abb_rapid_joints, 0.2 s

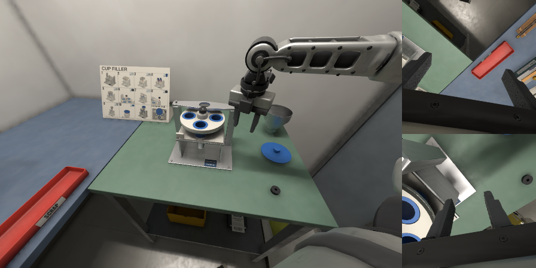R joints 126 63 -119 114 -79 88 103, 401 -298 194, 6 -7 -100, -83 -56 -1, 46. L joints -15 143 63 94 -32 111 -127, 287 184 475, 0 0 -100, 0 100 0, 110. Torso joints 426. Base. Head -22 40. Camera 119 -31 458, 71 -28 -64, -37 -93 0
T_ROB_R: MoveAbsJ [126.2,63.0,-119.1,114.0,-79.3,88.0,102.5], vmax, fine, tool0;
T_ROB_R: g_MoveTo 46.3;
T_ROB_L: MoveAbsJ [-14.5,142.6,62.8,94.1,-31.6,110.6,-126.9], vmax, fine, tool0;
T_ROB_L: g_MoveTo 110.0;
Set_torso [425.6];
Set_base [0.0,0.0,0.0];
Set_head [-21.7,40.0];

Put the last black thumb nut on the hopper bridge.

T_ROB_R: MoveAbsJ [125.3,72.8,-121.3,123.2,-83.8,86.9,89.5], vmax, fine, tool0;
T_ROB_L: MoveAbsJ [-14.5,142.7,62.8,94.1,-31.6,110.6,-126.9], vmax, fine, tool0;
